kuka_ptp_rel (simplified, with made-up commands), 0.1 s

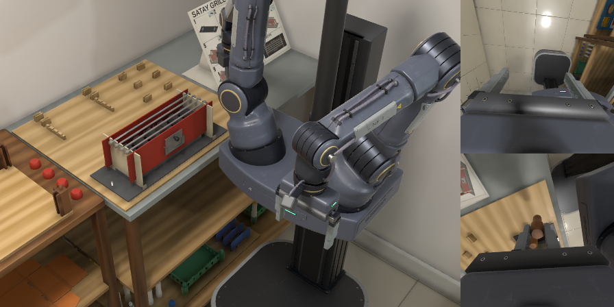R joints 86 -23 -45 137 -4 44 68, -84 -358 150, 0 0 -100, 28 96 0, 26. L joints -11 6 -1 103 -20 76 17, 386 222 276, 0 0 -100, 0 -100 0, 110. Torso joints 528. Base. Camera 1134 625 1178, -59 -48 -64, -64 77 2

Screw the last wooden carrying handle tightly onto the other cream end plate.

R: PTP_REL {A1 -0.09, A2 -1.66, A3 3.18, A4 -0.79, A5 -0.94, A6 2.31, A7 0.39}
R: GRIP(0.0)
